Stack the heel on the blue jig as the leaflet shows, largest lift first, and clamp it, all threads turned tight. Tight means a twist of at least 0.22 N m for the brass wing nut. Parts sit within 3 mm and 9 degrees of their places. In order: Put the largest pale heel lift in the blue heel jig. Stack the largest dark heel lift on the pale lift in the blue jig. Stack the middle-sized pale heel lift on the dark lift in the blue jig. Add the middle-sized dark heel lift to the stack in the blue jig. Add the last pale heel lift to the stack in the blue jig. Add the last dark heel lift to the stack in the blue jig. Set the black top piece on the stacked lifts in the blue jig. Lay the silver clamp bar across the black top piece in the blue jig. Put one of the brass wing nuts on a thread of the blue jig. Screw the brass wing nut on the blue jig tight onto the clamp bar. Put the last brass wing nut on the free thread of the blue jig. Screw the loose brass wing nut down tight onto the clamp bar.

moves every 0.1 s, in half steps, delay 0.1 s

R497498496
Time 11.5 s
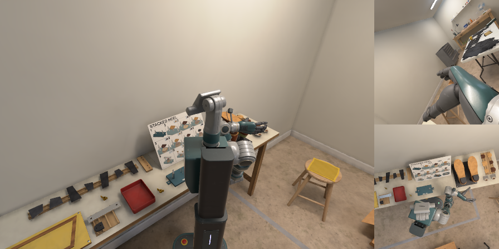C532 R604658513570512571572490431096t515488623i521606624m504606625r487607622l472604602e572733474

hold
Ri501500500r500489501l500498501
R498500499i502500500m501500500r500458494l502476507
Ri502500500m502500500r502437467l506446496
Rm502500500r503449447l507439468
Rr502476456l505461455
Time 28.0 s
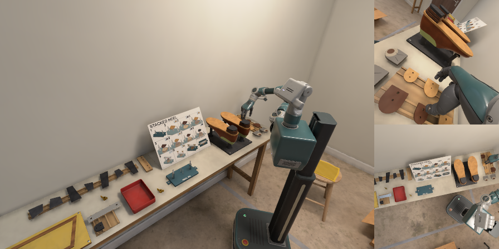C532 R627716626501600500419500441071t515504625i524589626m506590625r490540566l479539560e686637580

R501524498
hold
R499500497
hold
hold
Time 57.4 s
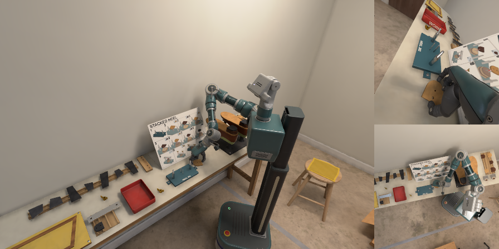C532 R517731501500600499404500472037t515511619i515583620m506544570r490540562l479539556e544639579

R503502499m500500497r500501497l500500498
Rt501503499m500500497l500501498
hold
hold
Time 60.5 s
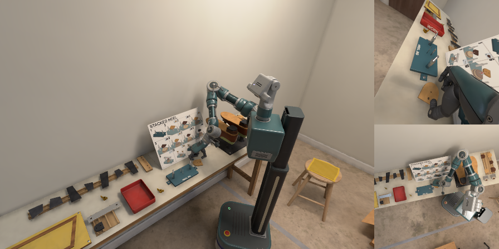C532 R517725501500600499404500472030t516516608i516578608m506544574r490540566l479539560e545634580

Rt501505499i501495500
Rt501505500i501495500
Ri500495500
Rt500502500i500495500
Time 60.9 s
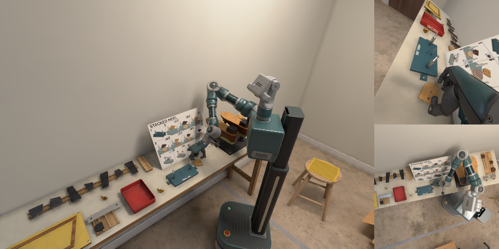C532 R517725501500600500404500472021t517521607i517572608m506544574r490540566l479539560e545634580

Rt499494500i499507500
Rt498488507i498514507
Rt498485513i498514512
Rt499490511
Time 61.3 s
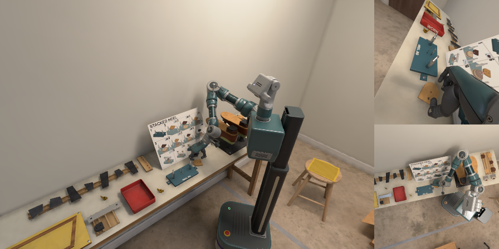C532 R517725501500600500404500472032t516515611i515580612m506544574r490540566l479539560e545634580

Rt499495506i500505506
Rt498499502
Rt499500501i500502501
Rt501500500
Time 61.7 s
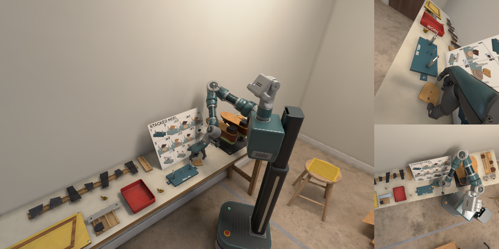C532 R517725501500600500404500472043t514507620i515587621m506544574r490540566l479539560e545634580

hold
hold
R500510496
R501520494
R501526494
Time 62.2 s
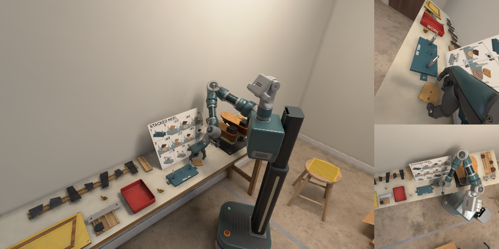C532 R517726501500600499404500472043t515507620i515587621m506544574r490540566l479539560e545634579

R502522496
R502518496502500501500
R501514498
hold
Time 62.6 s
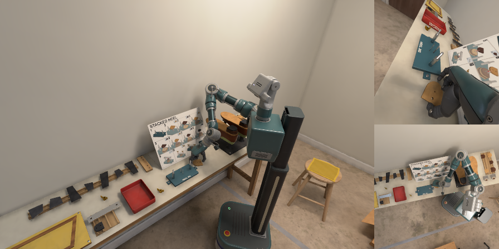C532 R517730501500600500404500472043t515507620i515587621m506544574r490540566l479539560e543639579

hold
R503506499t500502498i500497496
Rt500505492i500495492
R501508498
